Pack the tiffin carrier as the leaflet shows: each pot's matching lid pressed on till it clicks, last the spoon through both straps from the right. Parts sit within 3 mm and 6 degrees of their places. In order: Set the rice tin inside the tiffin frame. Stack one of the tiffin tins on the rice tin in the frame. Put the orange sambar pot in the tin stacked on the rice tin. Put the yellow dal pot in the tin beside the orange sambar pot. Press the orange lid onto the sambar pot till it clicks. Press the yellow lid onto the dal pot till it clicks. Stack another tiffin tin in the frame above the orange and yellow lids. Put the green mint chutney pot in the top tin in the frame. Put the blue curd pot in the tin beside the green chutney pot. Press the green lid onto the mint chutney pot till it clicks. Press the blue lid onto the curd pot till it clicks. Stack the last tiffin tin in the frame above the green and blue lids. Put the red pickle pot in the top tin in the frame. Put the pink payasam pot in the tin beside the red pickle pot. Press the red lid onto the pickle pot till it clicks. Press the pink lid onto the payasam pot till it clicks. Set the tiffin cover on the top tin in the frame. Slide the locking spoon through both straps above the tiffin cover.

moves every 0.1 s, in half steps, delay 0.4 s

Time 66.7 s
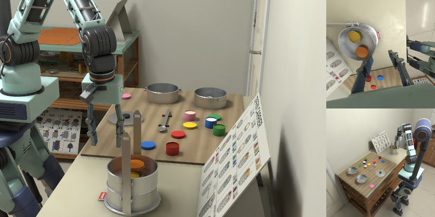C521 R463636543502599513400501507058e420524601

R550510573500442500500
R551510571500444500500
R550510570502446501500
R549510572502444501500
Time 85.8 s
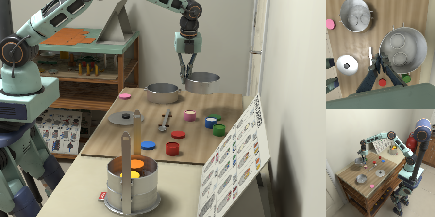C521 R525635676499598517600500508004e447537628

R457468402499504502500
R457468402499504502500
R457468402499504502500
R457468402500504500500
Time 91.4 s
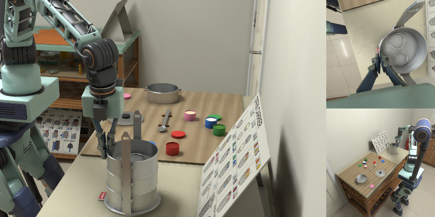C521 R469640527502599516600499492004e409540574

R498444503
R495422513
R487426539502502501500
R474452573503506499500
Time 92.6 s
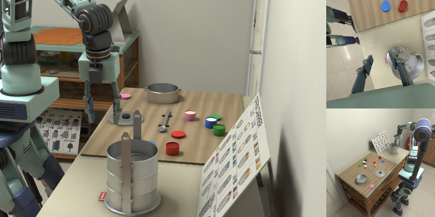C521 R465623552503598518599499486058e401522593

R580520569503506499500
R584522571503508499500
R583522568501508498500
R580522569502508497500
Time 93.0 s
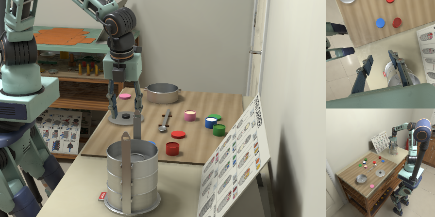C521 R480628569504598520598500481058e409523595

R581520567502508497500
R581520567503506499500
R584522571503506499500
R580522569504508498500
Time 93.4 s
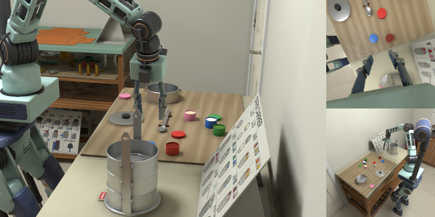C521 R498633585505598522597501476058e419527596

R579520566502508497500
R581520567502508497500
R583522568502508497500
R581522567502506497500
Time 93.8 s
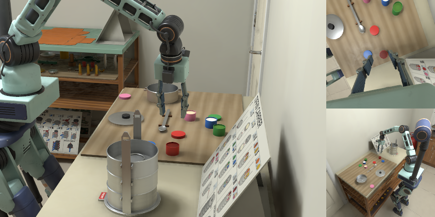C521 R516637600506597523596501471058e432534599

R580520569501506498500
R576520564501506498500
R568518558
R558516547
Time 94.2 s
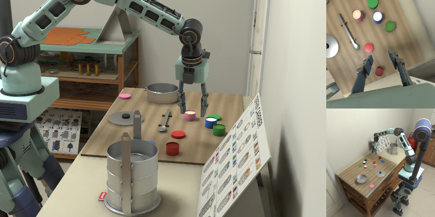C521 R535642617509596525593500464058e448546606

R543510534
R528506523
R515504513
hold
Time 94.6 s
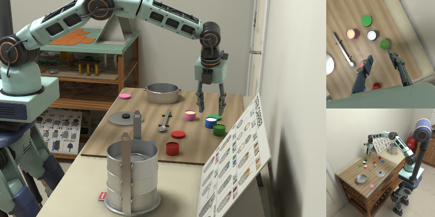C521 R549646630510596525592500462058e457555612

hold
hold
hold
hold
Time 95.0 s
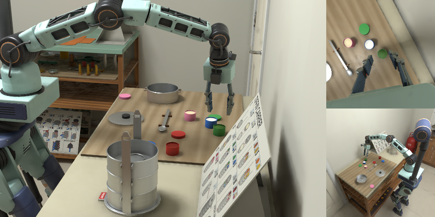C521 R556648636510596525592500462058e462563617

R502516497
R501534494
R501552494
R499558495
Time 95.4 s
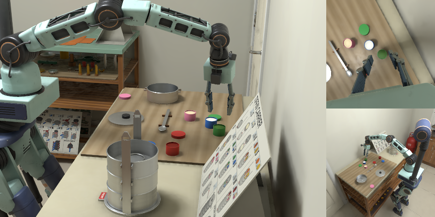C521 R556648636511596525592500462058e462563617

R500550496
R501538498
R500526500
R499520502
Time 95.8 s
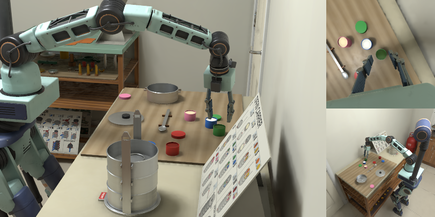C521 R556656635511596525592500462058e463566616

hold
R500502500
hold
hold
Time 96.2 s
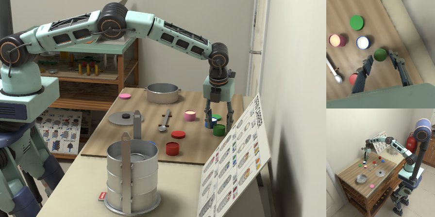C521 R556664634511596525592500462058e465570616

R500500500500500500481
hold
hold
hold
hold
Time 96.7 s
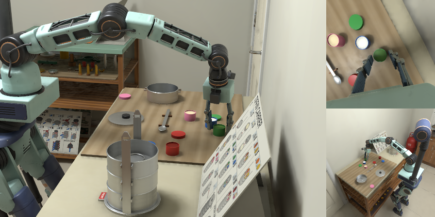C521 R556665634511596525592500462057e465570615

hold
R500496500500500500496
R500480500
R501458498
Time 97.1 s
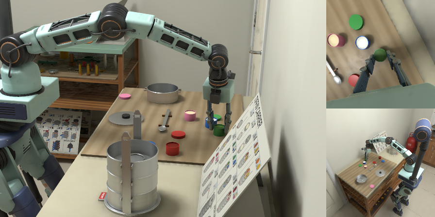C521 R556665634511596525592500462042e465570615

R497430494
R488414484
R472418461502498501500
R456430440502494501500
R446442425502494501500
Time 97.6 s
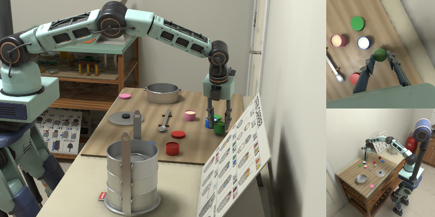C521 R556660634511596525592499462042e464568616

R444450421502494501500
R444454421499494502500
R444454421499494502500
R444454421
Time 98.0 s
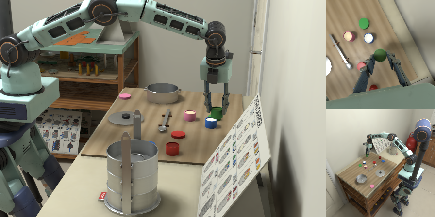C521 R551643626511596525593499463042e458556611

R443454419502494501500
R443456419502494501500
R443454419499494502500
R442454420499494502500
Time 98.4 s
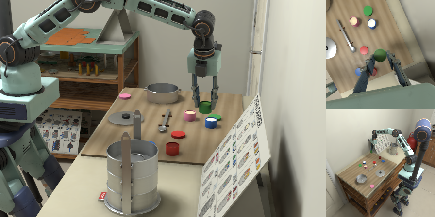C521 R539633609509596526595499467042e447546602

R444454421500494500500
R445456420500494500500
R445454420499494502500
R443454419499494502500
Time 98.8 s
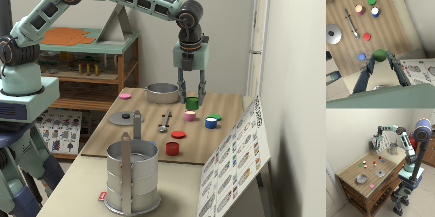C521 R526623591508596527596500471042e437540596

R442456420
R442456420502496501500
R444454421502494501500
R444454417500494500500
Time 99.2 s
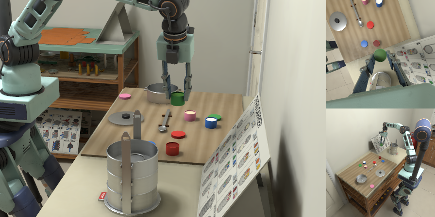C521 R514613573507596527597500475042e429537590

R443458419499494502500
R441472418499494502500
R444496421500494500500
R455540437500494500500
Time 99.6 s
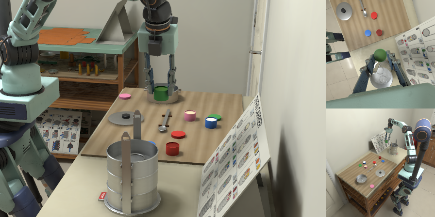C521 R502603556506596527598500479042e424538585

R474578462
R490594485499496502500
R498588496e485506487
R500572500e488504489
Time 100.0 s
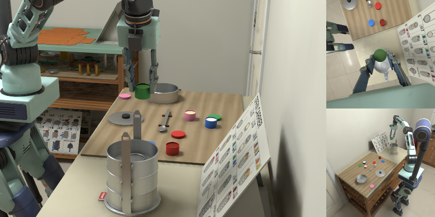C521 R490597538505596527599500484042e422543578

R500558500
R500540500
R500526500
R500512500
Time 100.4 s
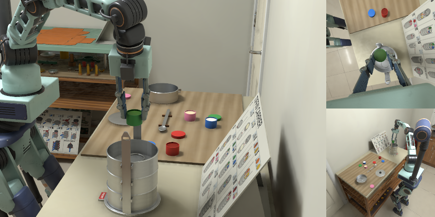C521 R486617533503596527599501486042e419546573

hold
hold
hold
hold
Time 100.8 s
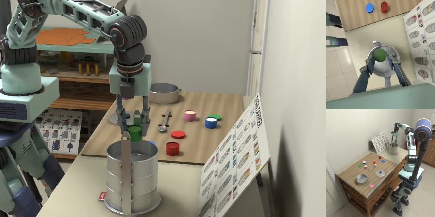C521 R486624532504596527599500486042e419547572

R500516500
R498534499
R498548499
R498548499
R497540501
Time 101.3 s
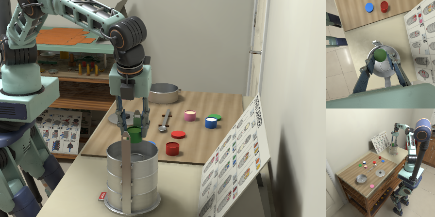C521 R486625532504596527599500486042e419547572

R498530499
R500520500
R500516500
hold
